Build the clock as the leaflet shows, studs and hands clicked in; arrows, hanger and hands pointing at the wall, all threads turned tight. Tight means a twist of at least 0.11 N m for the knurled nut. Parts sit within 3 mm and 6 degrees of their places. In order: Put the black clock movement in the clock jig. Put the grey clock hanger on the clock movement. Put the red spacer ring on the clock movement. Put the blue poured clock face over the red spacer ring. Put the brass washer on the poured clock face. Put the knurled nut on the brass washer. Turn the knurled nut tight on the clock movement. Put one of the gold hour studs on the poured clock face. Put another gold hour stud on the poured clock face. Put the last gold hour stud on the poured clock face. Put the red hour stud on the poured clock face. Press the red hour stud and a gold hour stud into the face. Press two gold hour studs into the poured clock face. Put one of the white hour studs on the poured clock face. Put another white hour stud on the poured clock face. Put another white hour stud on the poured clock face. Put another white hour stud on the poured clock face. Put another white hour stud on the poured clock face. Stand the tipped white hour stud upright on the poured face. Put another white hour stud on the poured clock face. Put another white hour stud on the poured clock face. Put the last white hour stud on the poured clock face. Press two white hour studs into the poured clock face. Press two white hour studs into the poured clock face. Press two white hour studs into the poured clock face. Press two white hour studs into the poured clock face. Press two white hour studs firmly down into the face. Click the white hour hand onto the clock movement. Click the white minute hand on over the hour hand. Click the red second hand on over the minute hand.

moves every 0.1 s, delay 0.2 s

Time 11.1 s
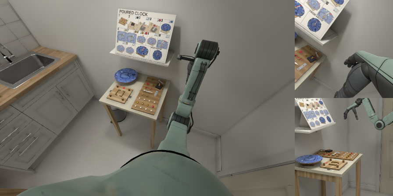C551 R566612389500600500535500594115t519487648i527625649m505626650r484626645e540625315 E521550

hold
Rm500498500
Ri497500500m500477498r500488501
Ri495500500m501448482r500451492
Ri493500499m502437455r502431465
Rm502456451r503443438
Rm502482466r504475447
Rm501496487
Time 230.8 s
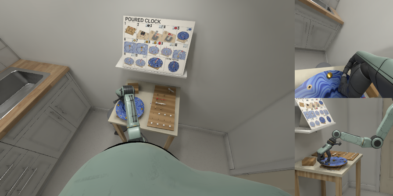C553 R448692390500600500441500581000t522541628i525568630m508553578r486551569e489653287 E483553

R498501499
R499501498
R500501498
R501501498
R502500499
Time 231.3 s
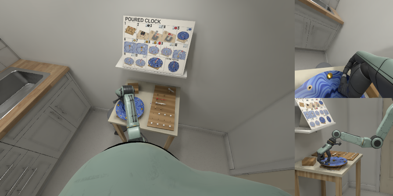C553 R447692389500600500441500581001t522541629i525568630m508553578r486551569e489653286 E483553

R503500500
hold
R501501501
R501500502
R500500502
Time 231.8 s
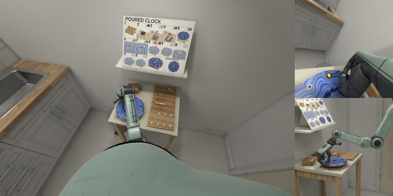C553 R448692389500600500441500581001t522541629i524569630m508553578r486551569e489653286 E483553

R499500500
hold
R500501499
R500502499
hold
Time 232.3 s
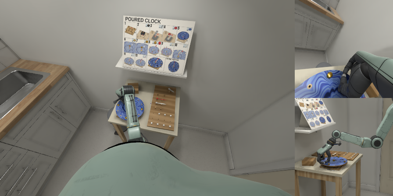C553 R448692390500600500441500581001t522541629i524568630m508553578r486551569e489653286 E483553

hold
Rt500502499i500498499
Rt501500500i500499500
Rt500499500i500501500
Rt500499500
Rt500499500i500501500
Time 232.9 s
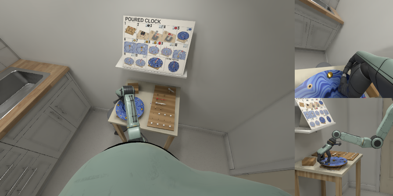C553 R448692390500600500441500581001t522541629i524569630m508553578r486551569e489653286 E483553

Rt500498500i500501500
Rt500495500i499504500
Ri499504500
Rt500496500i499504500
hold
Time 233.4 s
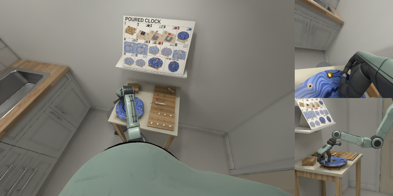C553 R448693389500600500441500581005t522538629i524571630m508553578r486551569e489653286 E483553

R500497500t500500501i499503501m500499512r501498511
R500493500t500501500i500500501
R504488497500499500500t501506498i501494498m500500506r500499506
R512484491t501511495i502488495m500500497r500501497
R523484483500498500500t501500500i500501500m500500501r500500501
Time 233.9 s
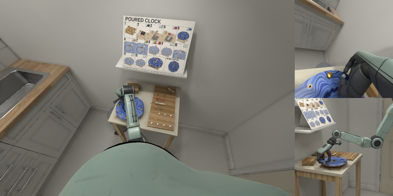C553 R448691389500600500441500581008t522536629i524575630m508552588r487548579e489653286 E483553

R533485475500496500500t500497502i499506503
R541489470500496500500
R545495467499496500500t499499501
R546499465499495500500
R546501465499495499500
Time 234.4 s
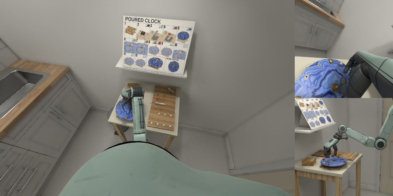C553 R464683377500600501437499578006t523538629i524574631m508552589r487548580e495657278 E483553

R546501465498495499500
R546501466498495500500
R547503466499496500500
R546506466499496499500
R542512469499495499500
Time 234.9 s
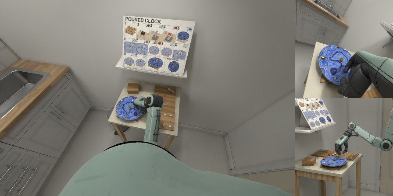C553 R490683359499600501430499572006t522538629i524575631m508552589r487548580e502661264 E483553

R535519474499496499500
R526521481
R516517489499499499500
R508511494
hold
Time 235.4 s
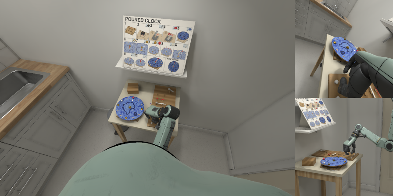C553 R509691345500600501426499568006t522538629i524575631m508552589r487548580e504663254 E483553

hold
hold
R498508499t500499500i500501500
R497517497
R498518497
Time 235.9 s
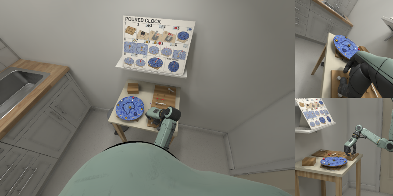C553 R510693344500600500426500567006t522538629i524575631m508552589r487548580e504663253 E483553

R499514499
R500508500
hold
hold
Rt500502500i500499500
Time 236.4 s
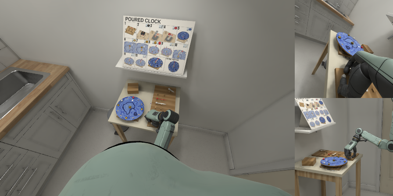C553 R509700344500600500426500567007t522537629i524575630m508552589r487548580e503663250 E483553

Rt500505500i500495500
hold
Rt500499500i500496501
Ri500496501
Ri500496501
Ri500495500
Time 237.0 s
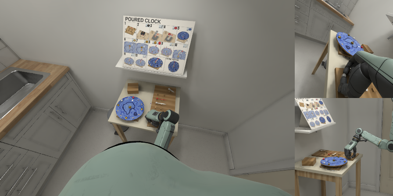C553 R510700344500600500426500567002t522540629i524570630m508552589r487548580e503663250 E483553

R500501499t500502499i500500499
Rt501505498i501499499m500500497r500500497
Rt501506498i500499499m500500496r500500496
Ri500497499m500500496
R500496500m500500496r500500497
